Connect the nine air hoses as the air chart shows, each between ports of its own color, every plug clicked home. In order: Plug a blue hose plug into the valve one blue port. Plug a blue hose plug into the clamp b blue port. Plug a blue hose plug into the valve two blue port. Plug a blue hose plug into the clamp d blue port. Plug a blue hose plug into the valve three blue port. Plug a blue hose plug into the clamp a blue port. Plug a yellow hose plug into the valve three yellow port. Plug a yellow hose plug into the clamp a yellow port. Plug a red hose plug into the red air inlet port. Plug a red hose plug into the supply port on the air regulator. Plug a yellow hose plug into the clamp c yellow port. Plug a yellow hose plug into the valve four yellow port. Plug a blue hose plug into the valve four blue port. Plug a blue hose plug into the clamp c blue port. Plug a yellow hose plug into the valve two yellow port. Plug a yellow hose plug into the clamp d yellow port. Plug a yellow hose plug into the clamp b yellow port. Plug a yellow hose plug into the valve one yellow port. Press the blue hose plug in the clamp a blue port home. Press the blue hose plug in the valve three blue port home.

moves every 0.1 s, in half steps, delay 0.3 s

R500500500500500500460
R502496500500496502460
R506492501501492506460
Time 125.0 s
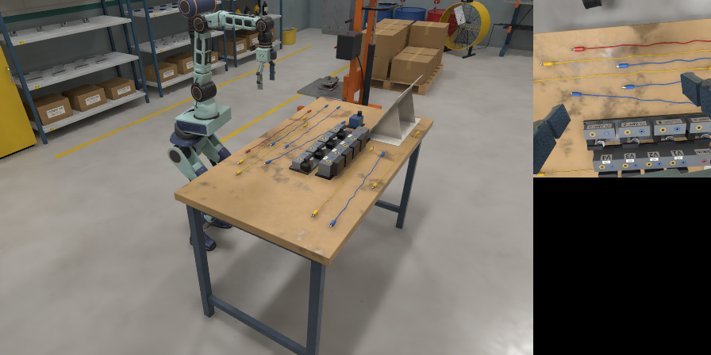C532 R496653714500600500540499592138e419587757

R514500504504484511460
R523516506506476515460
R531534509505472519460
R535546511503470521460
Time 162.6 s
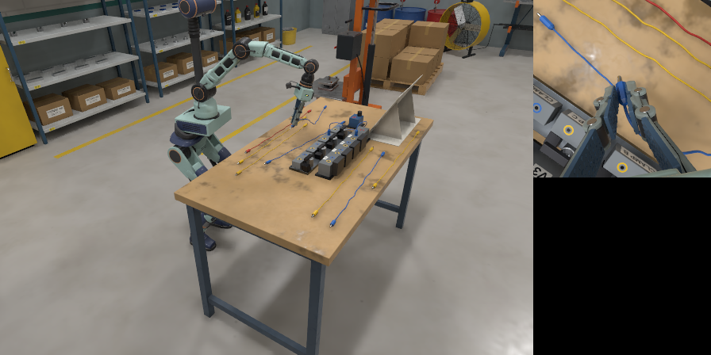C532 R533697704475597494477500597013e468614736

R556474480500524472500
R556478478500524474500
R558482477498524473500
R562484475496526473500
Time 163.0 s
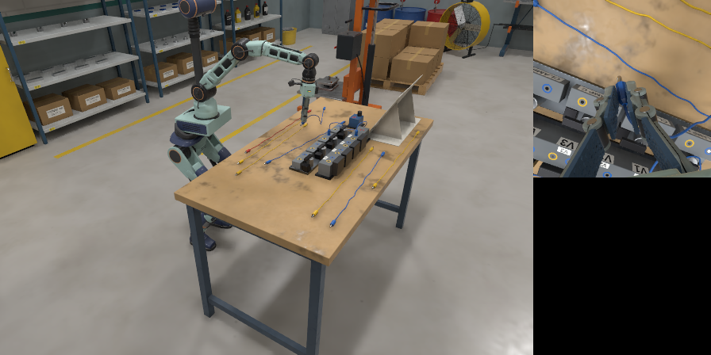C532 R544691699494600500497500600013e467615733

R564488476496526473500
R569492474494524473500
R569498474492524472500
R573502475490524472500
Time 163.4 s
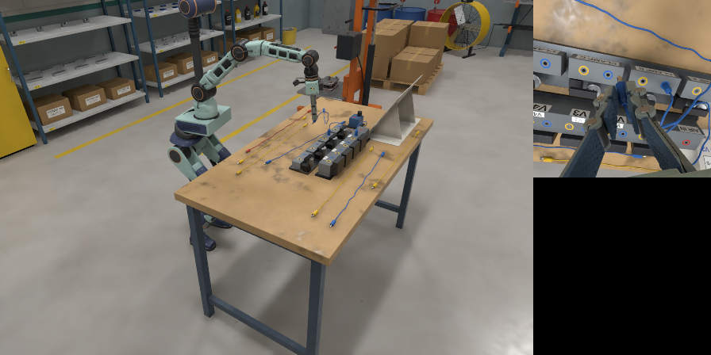C532 R557686694514599498516500599013e467616732

R577512473490524474500
R579524474488526474500
R577538473486526474500
R570546476488522476500
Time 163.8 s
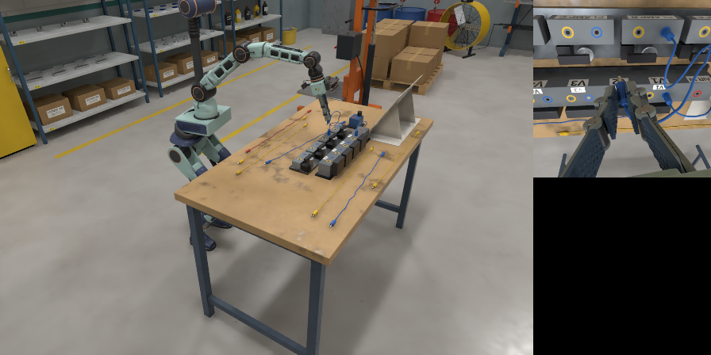C532 R572685689532594489534500594013e470618732

R556554480489518482500
R539554486492512489500
R519542493495506493500
R509528497
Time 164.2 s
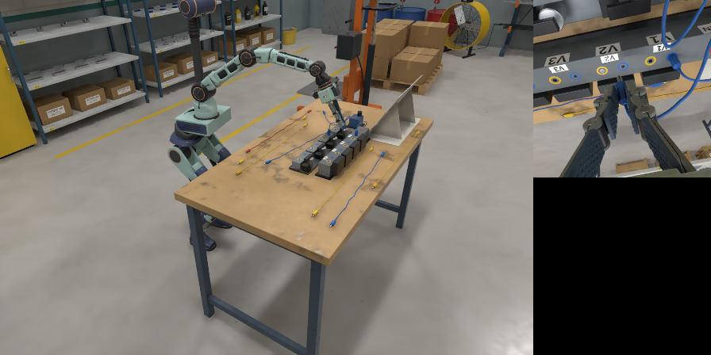C532 R589693683545586474551499586013e477625735

R502514500
hold
hold
hold
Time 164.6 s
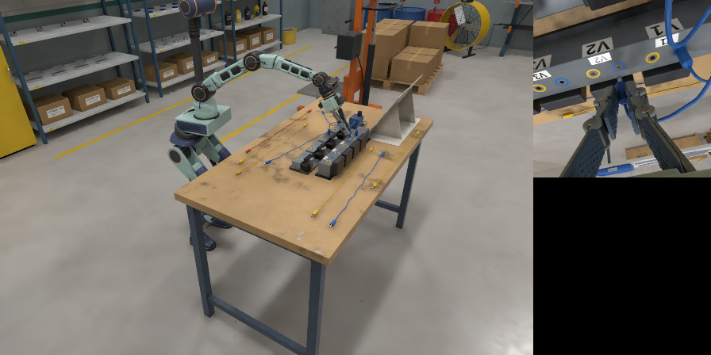C532 R594702681548582468557499582013e481630737

R500502500
R500506502
R500510502
R500510502
R498512500
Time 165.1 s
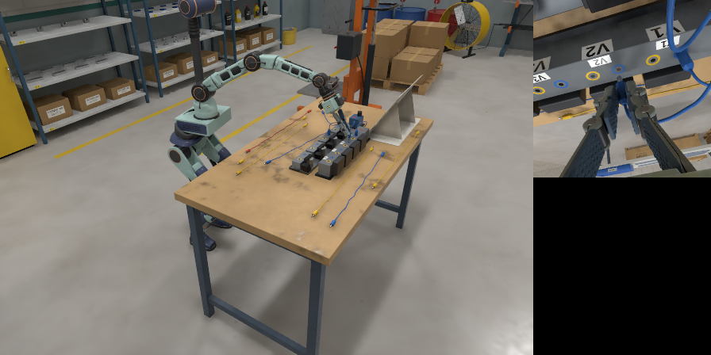C532 R594703681548582468556500583013e481630737

R500512500
R500510500
R500510500
R500510500
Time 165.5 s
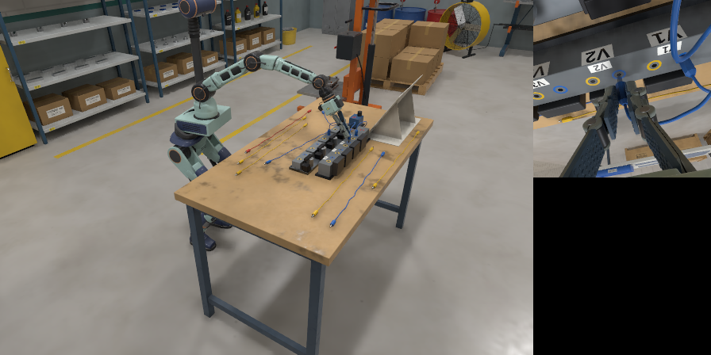C532 R594705681548582468556500583013e482631737

R500514500
R500516500
R500520498
R500518498
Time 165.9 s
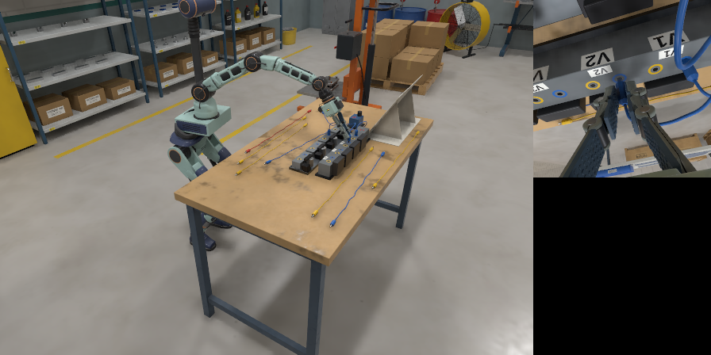C532 R594707681548582468556499583013e482631737

R500522498
R500526500
R500530500
R500534500
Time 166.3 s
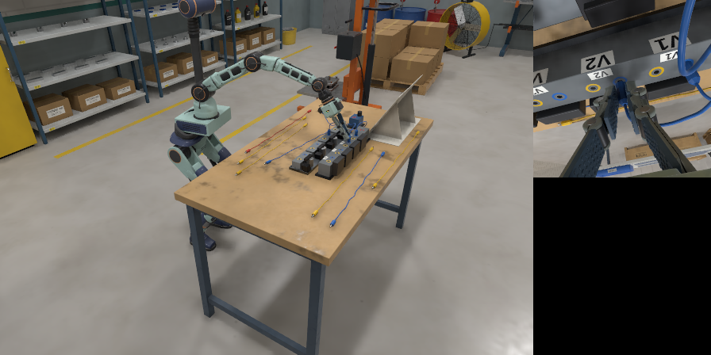C532 R594708681548581468556499583013e482631737

R500532500
R500536500501500504500
R500540500
R500544500
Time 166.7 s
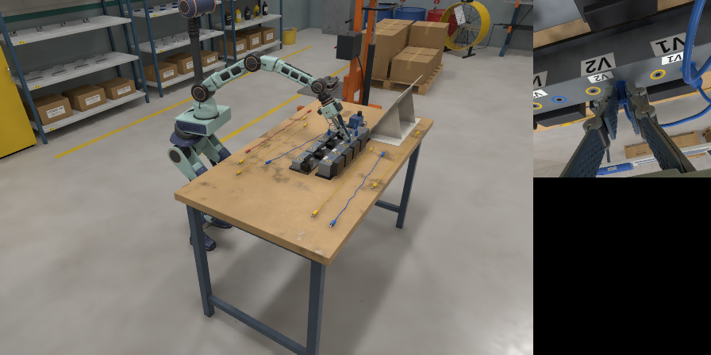C532 R594709681549581467556499583013e482631737

R504506499500500500500
R502506498503500505500
hold
hold
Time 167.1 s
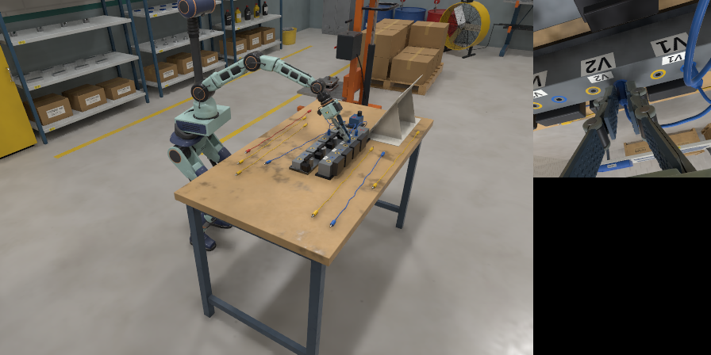C532 R594710681550580466556500583013e482631738

hold
hold
R500502500500500500500
hold
hold
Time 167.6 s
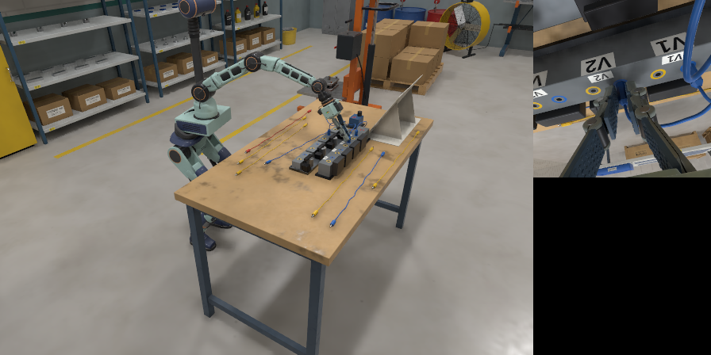C532 R594709681549581467556499583013e482631737

hold
hold
R502502500500500500516
hold
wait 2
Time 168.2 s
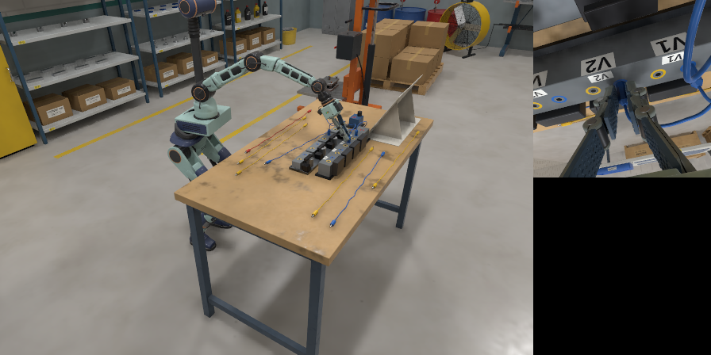C532 R594709681549581467556499583013e482631737

hold
hold
R496494501502500502500
R489482508501502506500
R479466521503506509500
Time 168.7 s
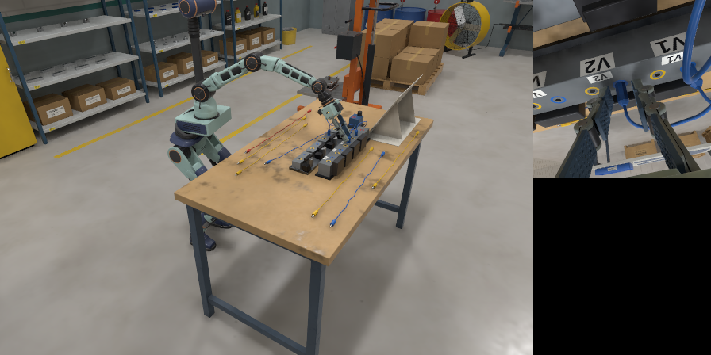C532 R595710681549581467556499583029e482631738

R468452538508512511500
R458450550514516516500
R454458562517520521500
R457470570519524523500
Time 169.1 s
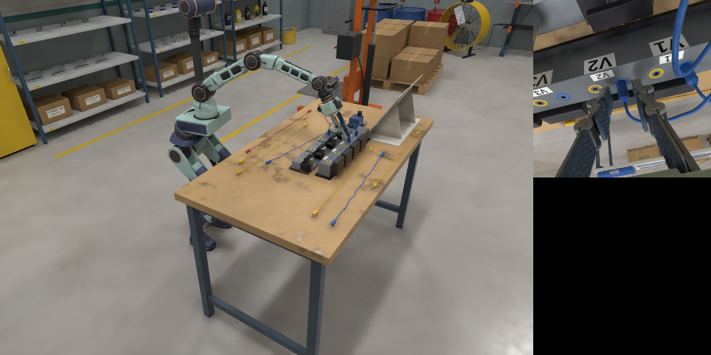C532 R592706683545583467558500581029e481629739

R456476574521526523500
R458482575521524521500
R458486576521524519500
R460488579524524518500
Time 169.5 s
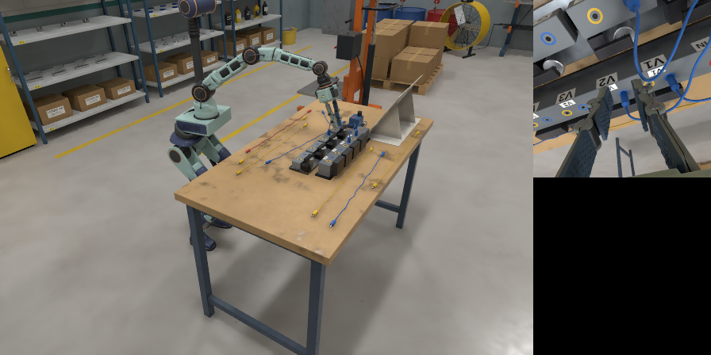C532 R583696696529592472569500572029e480624745

R462488577526524518500
R463492579526524518500
R467496580526524516500
R472498579526522514500
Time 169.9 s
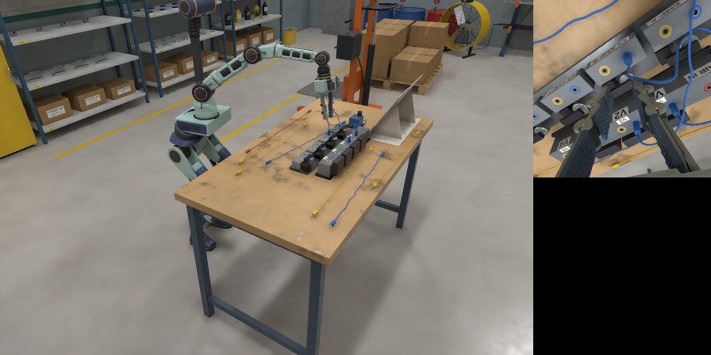C532 R573692713512598484581500558029e481624748

R476502579528522512500
R483508582528522512500
R492514580528522512500
R502522579531522511500
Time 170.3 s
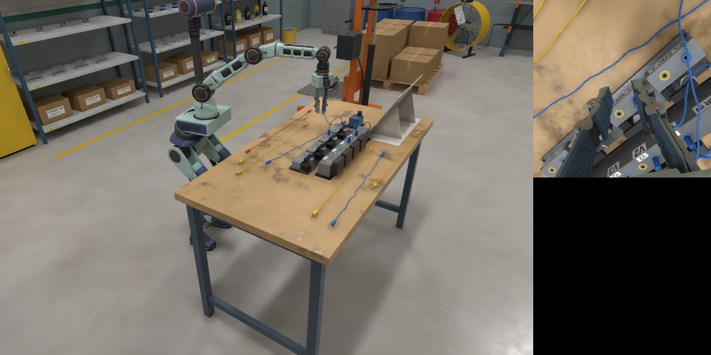C532 R566691730499600502590500543029e482625750

R509526576531522509500
R515528571531522507500
R520530570532520505500
R524532566532520505500
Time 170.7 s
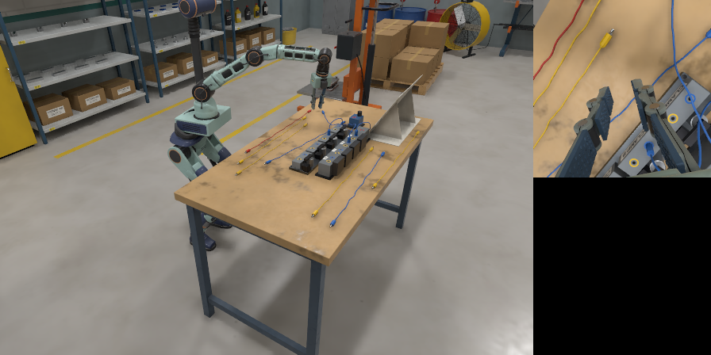C532 R564693748493597524596501528029e483628749

R526532565532520505500
R527534563532518503500
R527534559532518501500
R527536559533518499500
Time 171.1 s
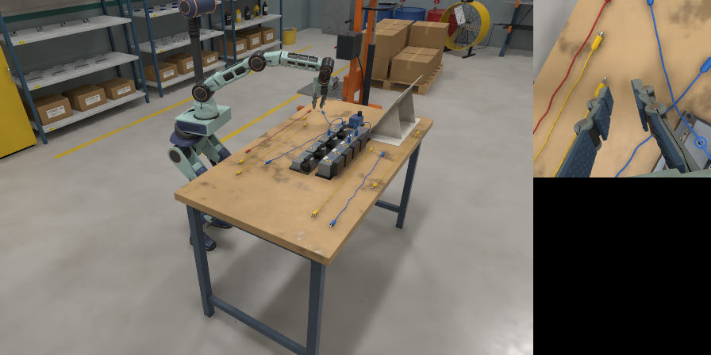C532 R568700763493588547599501512029e487634747

R528538557535518497500
R526540555535516497500
R525542550533516497500
R521542546529514496500
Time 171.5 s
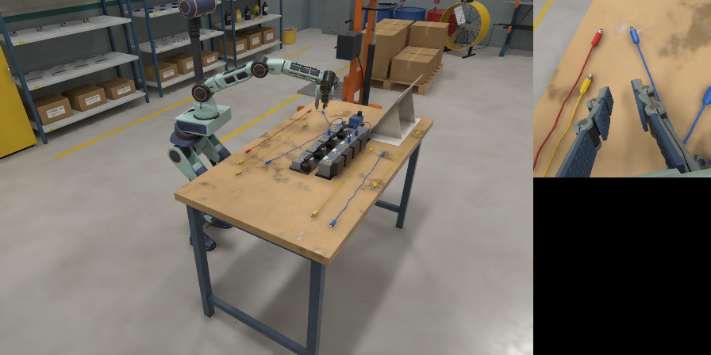C532 R574707777499574567600502499029e489641744

R516542539521510495500
R512538528513506496500
R505528517506504499500
R503516509
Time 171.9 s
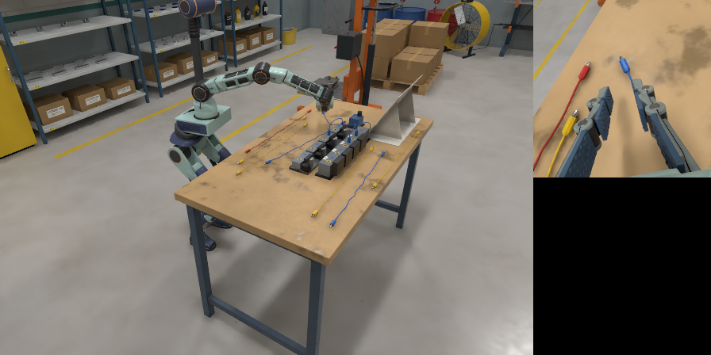C532 R580716788509555583599502488029e491648740

hold
R500502500
hold
hold
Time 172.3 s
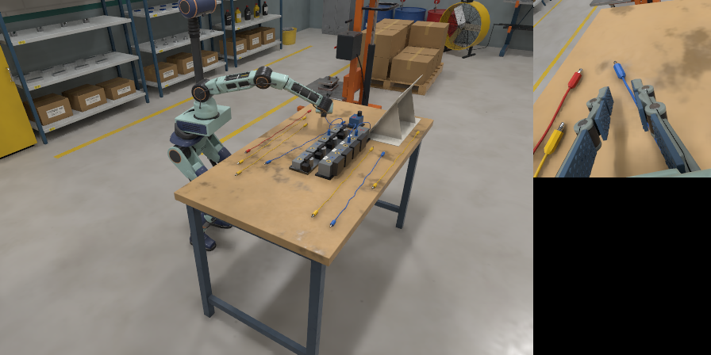C532 R581722792512550586599502485029e492653740

R503502521500500498503
R503504543500502498503
R505506559498504498503
R505506561498504498496
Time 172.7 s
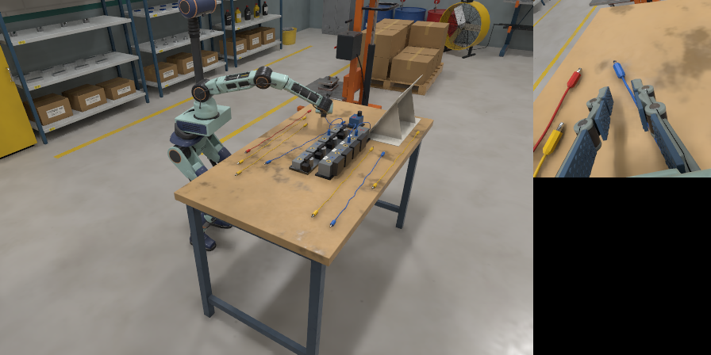C532 R581723792512550586599502485029e492653740

R506510556
R506518541500502498500
R504524525
R502522512
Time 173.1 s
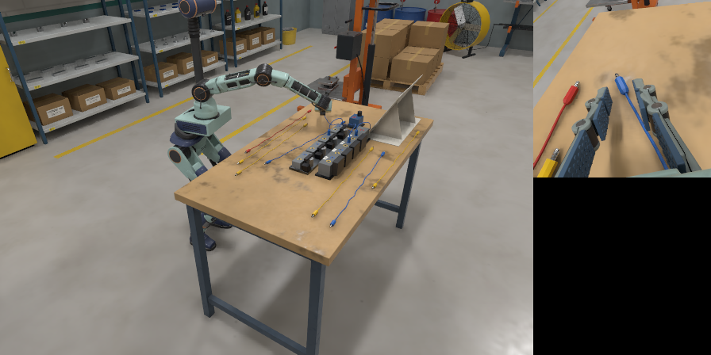C532 R582724804515550585598500483032e493650744

R501518508
R499512508
R499506504
hold
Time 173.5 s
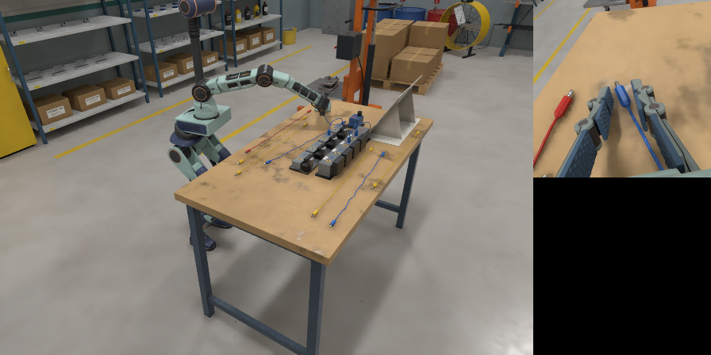C532 R583728810516550585598499482028e494653747

R499506504500500500472
hold
hold
hold
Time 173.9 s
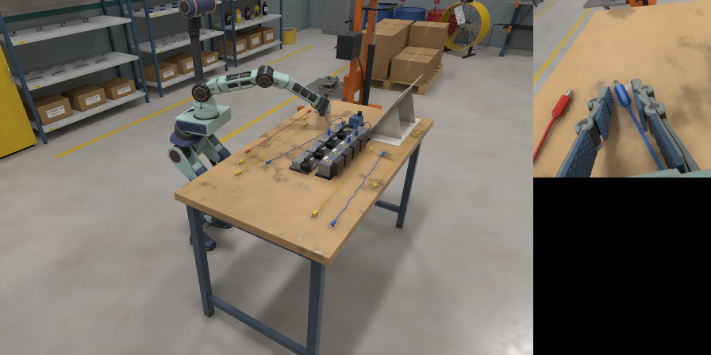C532 R583729811516550585598499482028e494653747

hold
hold
R502506498
hold
